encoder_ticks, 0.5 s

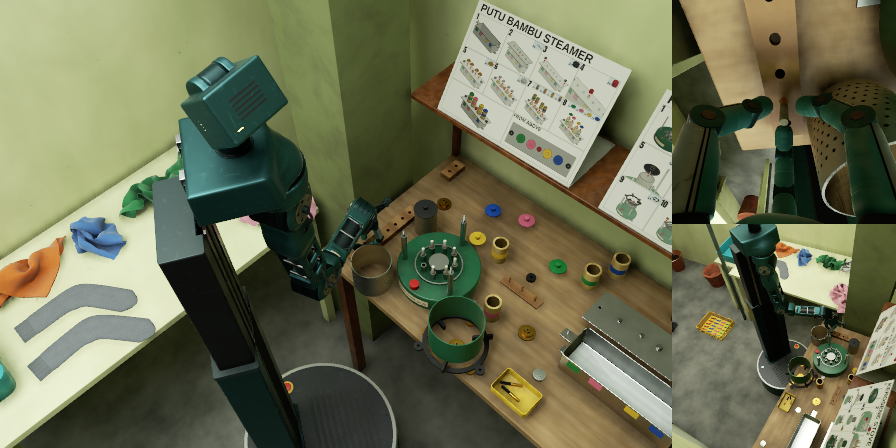R joints -50 1 86 25 -54 139, 281 301 58, 0 0 -100, -14 -99 0, 25, tips 0 -21 153, 18 11 152, -18 10 152. Torso joints 845. Base. Camera 111 -838 1648, 5 61 -79, 97 -22 -11
1476,2060,3023,2330,1433,3634,25,0,-21,153,18,11,152,-18,10,152,845,0,0,2048

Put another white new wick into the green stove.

1476,2059,3023,2330,1434,3634,11,0,-12,153,12,7,152,-11,7,152,845,0,0,2048
